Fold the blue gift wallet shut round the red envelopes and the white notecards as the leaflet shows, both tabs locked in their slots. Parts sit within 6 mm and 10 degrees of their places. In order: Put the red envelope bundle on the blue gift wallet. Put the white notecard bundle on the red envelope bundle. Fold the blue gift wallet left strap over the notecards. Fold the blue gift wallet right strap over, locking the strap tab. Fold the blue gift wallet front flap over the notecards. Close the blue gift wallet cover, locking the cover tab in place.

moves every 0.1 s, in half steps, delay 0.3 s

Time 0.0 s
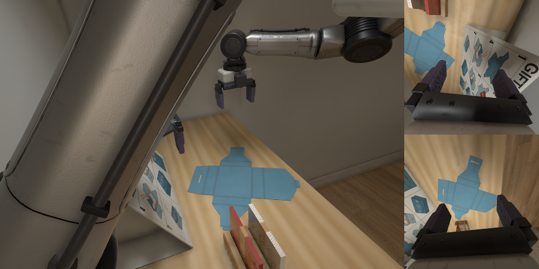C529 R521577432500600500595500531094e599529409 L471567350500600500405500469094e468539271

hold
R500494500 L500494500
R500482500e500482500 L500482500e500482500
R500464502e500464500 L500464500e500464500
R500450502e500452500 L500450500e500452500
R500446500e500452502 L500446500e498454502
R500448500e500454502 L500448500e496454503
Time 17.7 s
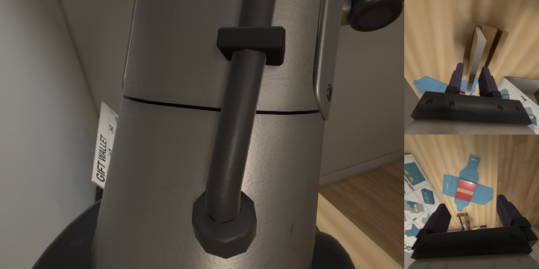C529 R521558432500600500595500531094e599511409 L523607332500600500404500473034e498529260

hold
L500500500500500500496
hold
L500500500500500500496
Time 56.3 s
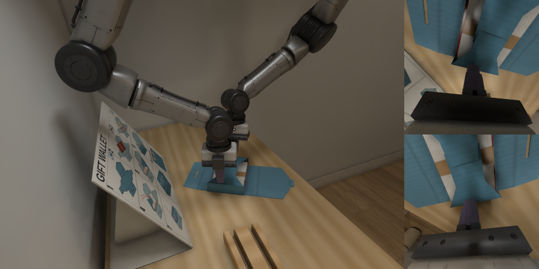C529 R518618421494599485406500534000e586531453 L503617390500600499600500492000e438523377

R526502478507590492500 L436502587502412502500
R526502478504590491500 L436502585502412502500
R528500478504590491500 L443512579502414502500
R528502478502586489500e527518443 L449526568502420502500
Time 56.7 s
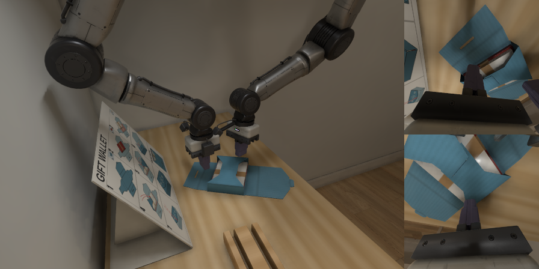C529 R524617417492599493439501579000e597536445 L490617406500600500587500549000e434520376

R528506478500574492500e522514450 L465542548502438502500
R524510479501556494500 L476550530500458502500
R519514484501534496500 L489546515500480502500
R510516490 L495534507
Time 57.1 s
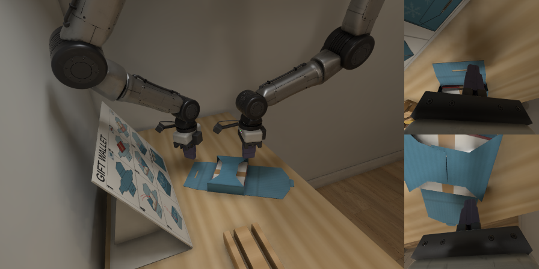C529 R529617412497600499498501600000e604541433 L478620423499600501543500590000e435521377

L498520502
R502504498 L500512500
L500506500
hold
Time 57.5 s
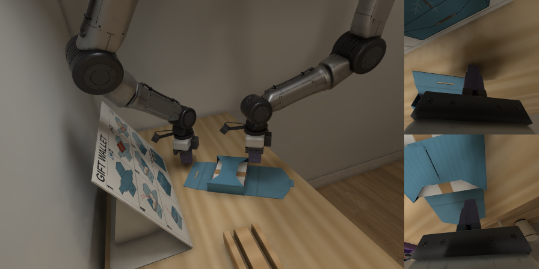C529 R533620409500600500525500597000e607543426 L475629427498600501525500597000e441526379

hold
hold
hold
R498500502
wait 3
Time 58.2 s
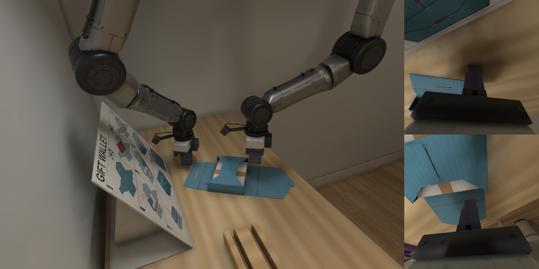C529 R533620409500600500525500597000e607543426 L475630427498600501525500597000e442526380

R500508500
R500518498
R502532498
R502540498500498500500
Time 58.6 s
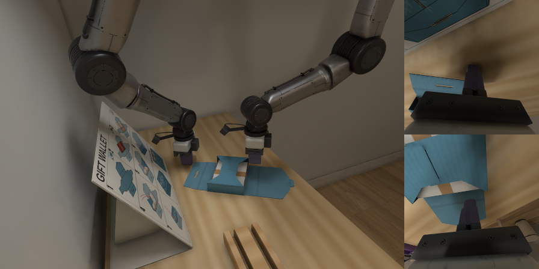C529 R533620409500600500525500597000e607543426 L475630427498600501525500597000e442526380

R502540500
R500532500 L500504500
R500522500 L502504498
R502514500 L505504495
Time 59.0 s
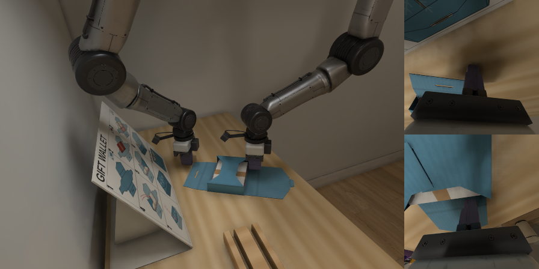C529 R533627409500600500524500597000e604543424 L475630427498600501525500597000e442526380

R502516500 L509502492
L514502491500498500500
L514502491
L511502494
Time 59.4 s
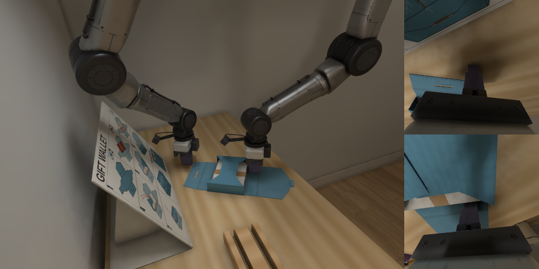C529 R533630409500600500524500597000e602543423 L475630427497600501525500597000e442526379

hold
hold
L509498494
L509492494499502496500
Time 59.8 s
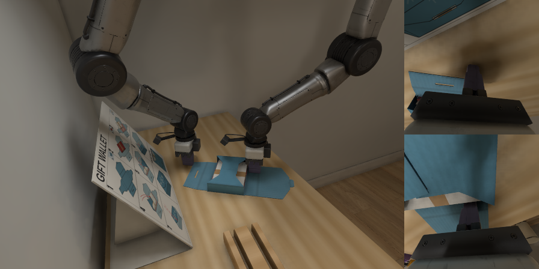C529 R533630409500600500524500597000e602543423 L476630426497600501524500597000e442527379

L513480493496502493500
L519466492495502487500
L531456490494500483500
L542452487496500480500
L558454482496500482500
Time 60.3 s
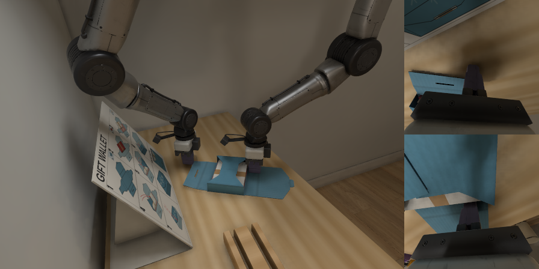C529 R533630409500600500524500597000e602543423 L476628426498600501524500597000e441526378

L561458481497500486500
L566468482498500490500
L566480482498502492500
L564496483
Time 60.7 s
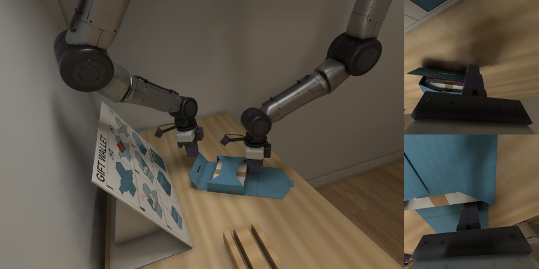C529 R533630409500600500524500597000e602543423 L483619424509600498524500597000e437522376

L554508485497500496500
L541520489
L521526494500500500500
L505526497
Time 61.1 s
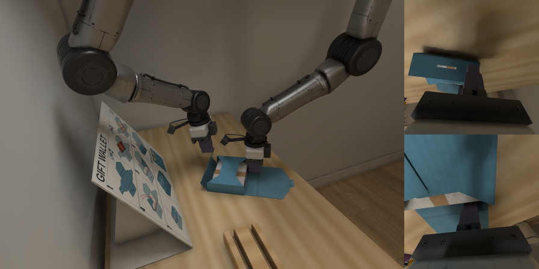C529 R533630409500600500524500597000e602543423 L496614421515599497525500597000e439525375

L496522499
L494514499
L494508499
L496504499
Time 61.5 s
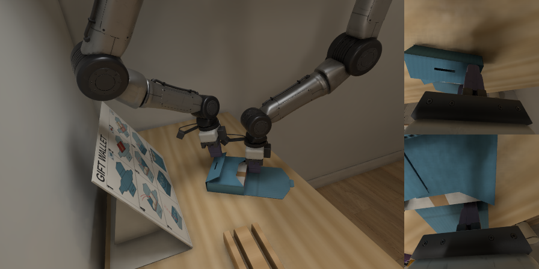C529 R533630409500600500524500597000e602543423 L502619419515599496525500597000e444528375

hold
hold
L492494502
L482488504500500498500
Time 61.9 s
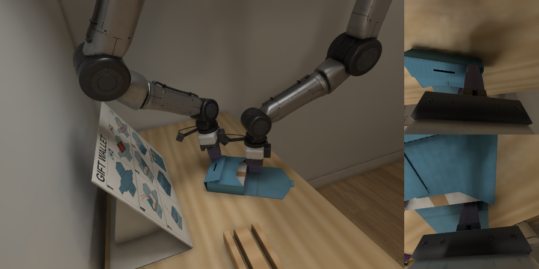C529 R533630409500600500524500597000e602543423 L502621420515599496525500597000e445528376

L467484507499500496500
L457486511499500494500
L451500512498500492500
L455514511498500492500
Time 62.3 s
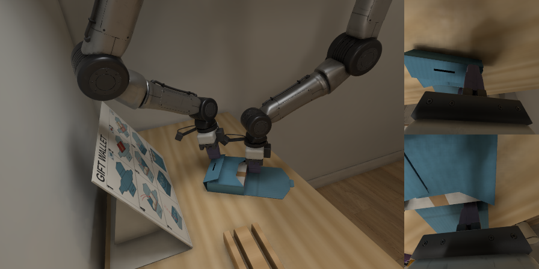C529 R533630409500600500524500597000e602543423 L500620420516599496525500597000e444527376

L467520507
L480514504499500496500
L496506501
L507498496497500496500
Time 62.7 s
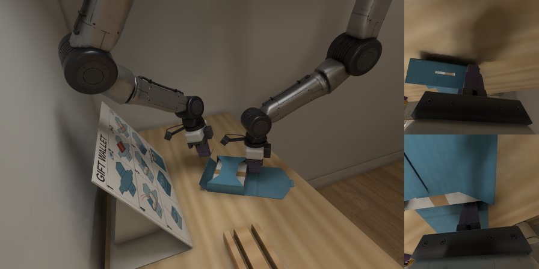C529 R533630409500600500524500597000e602543423 L491619422521598495525500597000e439524377

L521492494497500496500
L527490492499500496500
L531492490499500496500
L531496492
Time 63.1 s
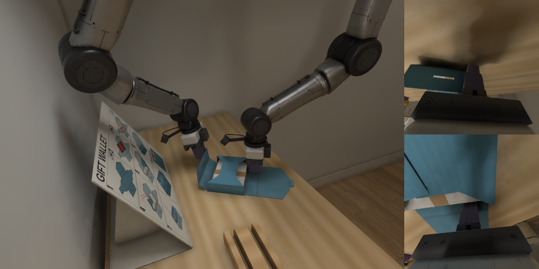C529 R533630409500600500524500597000e602543423 L490621423523597494525500597000e438524377

L529504492
L523510493
L517512494501500504500
L509512496502500510500
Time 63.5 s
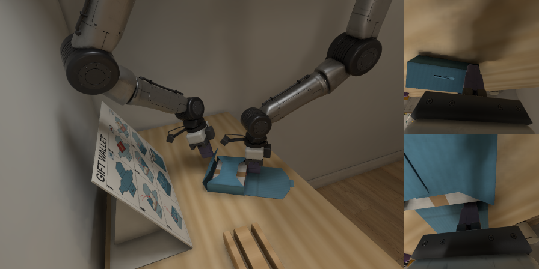C529 R533630409500600500524500597000e602543423 L496619421525597493525500597000e440525377

L504508497502500512500
L502504498502500512500
L500504498502500508500
hold
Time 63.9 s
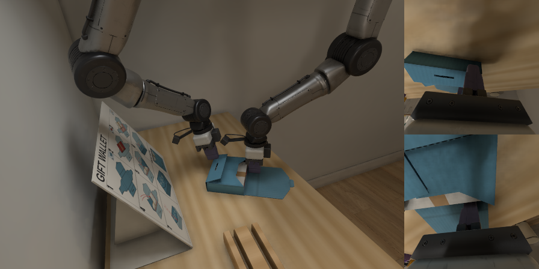C529 R533630409500600500524500597000e602543423 L500621420523597494525500597000e443527377

hold
hold
L498510498
R502514500 L498514498500498502500
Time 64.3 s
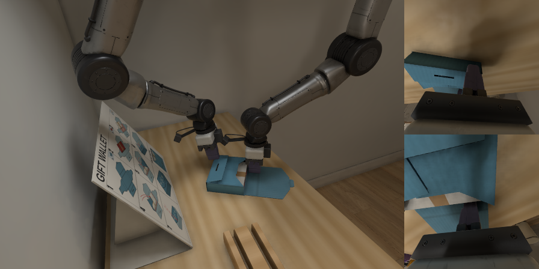C529 R533630409500600500524500597000e602543423 L500621420517598495525500597000e444528376

R506508499
R515500495 L498514498
R541492479
R568486463500500498500 L504514497500500500500
R589488447e576498490
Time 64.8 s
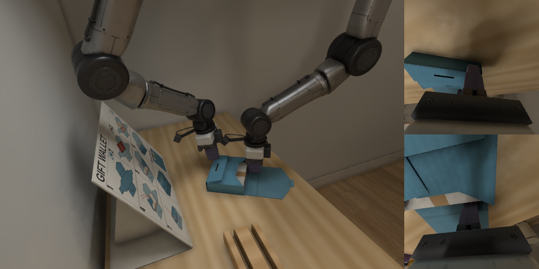C529 R533630409500600500524500597000e603543423 L500621420517598496524500597000e444528376

R600496440500500498500
R604500440
R596504443499500496500 L501514496
R571508459
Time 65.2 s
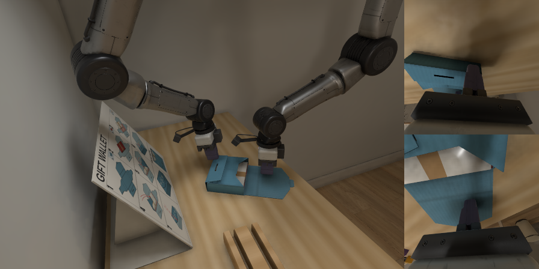C529 R544627402501600500524500597000e614543422 L499621420517598496524500597000e444528376

R546512474
R522512489
R509510496
R502506500
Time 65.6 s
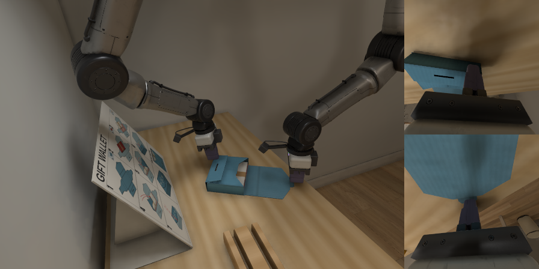C529 R563628391503600500524500597000e628542417 L499621420517598496524500597000e444528376

hold
hold
R498502500500502500500 L504514497
R496502501 L504514499500502500500
R490502502
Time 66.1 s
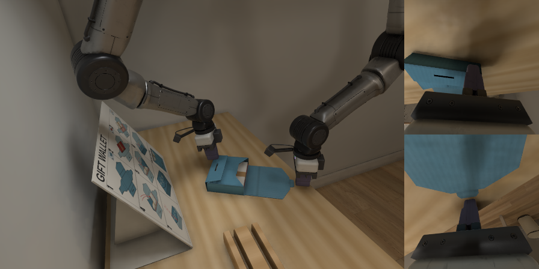C529 R566630390503600500524500597000e629541416 L499621420517598496524500597000e444528376

R486502503
R486502503 L500514500500500502500
hold
hold
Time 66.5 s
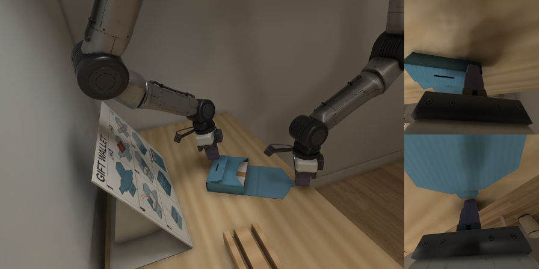C529 R565630390503600500524500597000e629541416 L500621420518598496525500597000e444528377

R492500502
R492498502
R494492501
R493482504
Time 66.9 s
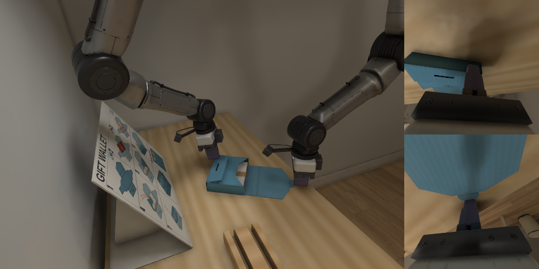C529 R564630390503600500524500597000e628542416 L500621420517598496525500597000e444528377

R493474504
R489464504501502504500e511496514
R485456505
R481450508501500504500
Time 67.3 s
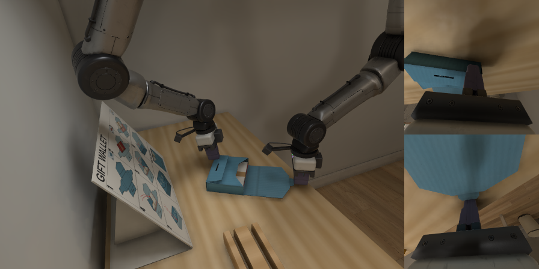C529 R564627390503600499524500597000e629541416 L500621420518598496525500597000e444528377

R477448509
R477456509499500496500
R481470508497500486500
R485486505495500475500
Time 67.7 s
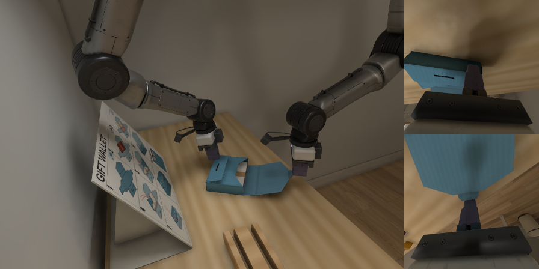C529 R562618390502600499525500597000e631541418 L500621420518598496525500597000e444528377

R491498504492500469500
R500514500492500473500
R510530498494500481500
R518542496498500490500
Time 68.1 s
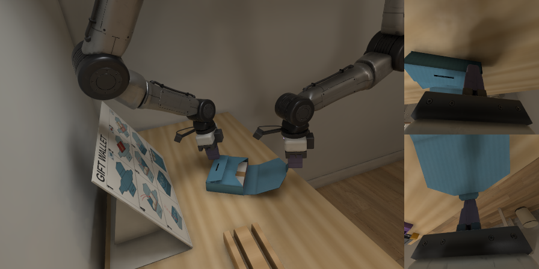C529 R559613391514599497525500597000e627542419 L500621421518598496525500597000e444528377

R518546496
R514544497
R508538498
R498524500
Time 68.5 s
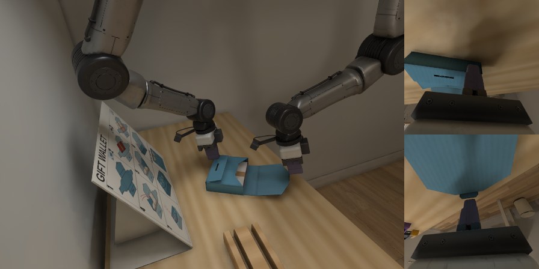C529 R560620391525597494525500597000e621543417 L500621421517598496525500597000e444528377

R490514502
R486508503
R487506505
R491506504
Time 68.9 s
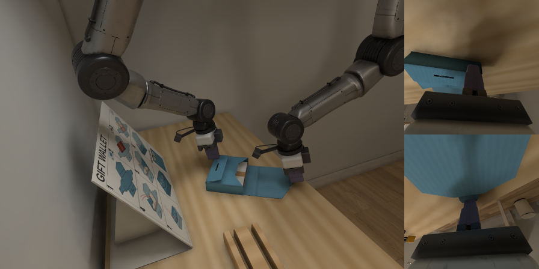C529 R561626391525597494525500597000e619543416 L500621421517598496525499597000e444528377

R494506501
R504504499501500504500
R510500498502500512500e522498508
R518502496506500519500e539496510
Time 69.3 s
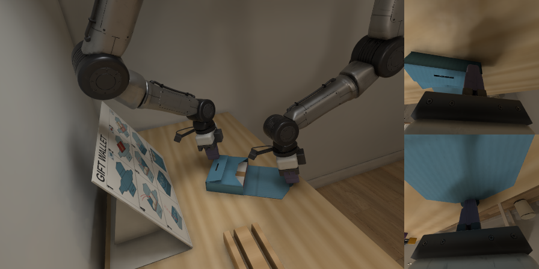C529 R558628392525597494525500597000e616544415 L500621421517598496525499597000e444528377

R521504494507500525500
R521506494505500523500
R518504496504500518500
hold
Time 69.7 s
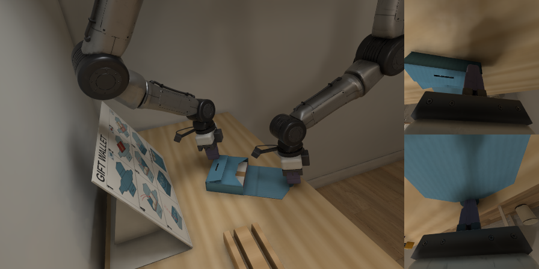C529 R560628391516599497525499597000e619543416 L500621421517598496525499597000e444528377

hold
hold
R504494499
R506488499500500502500
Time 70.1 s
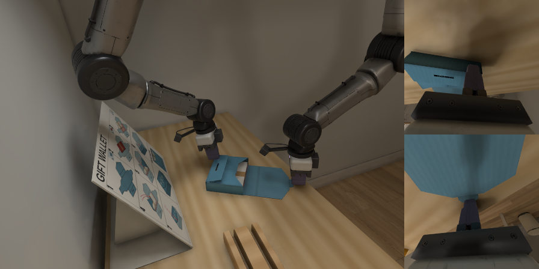C529 R563629390505600499525500597000e626542417 L500621421518598496525499597000e444528377

R511478496
R515474495501500504500
R515484495
R514504497500500502500
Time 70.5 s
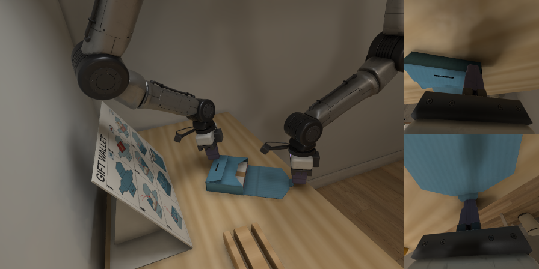C529 R563627390505600499525500597000e628542417 L500621421518598496525499597000e444528377

R507516496
R506518499
hold
hold
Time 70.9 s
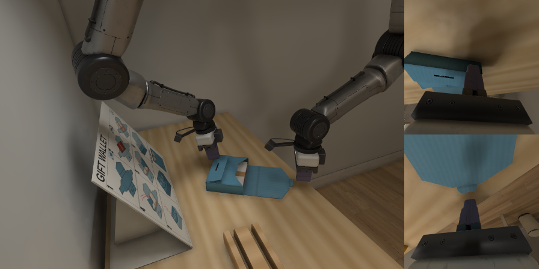C529 R566625390503600499525500597000e632541417 L500621421518598496525499597000e444528377

hold
R496510501
R490518500500500498500
R484514501
R486504503499500496500
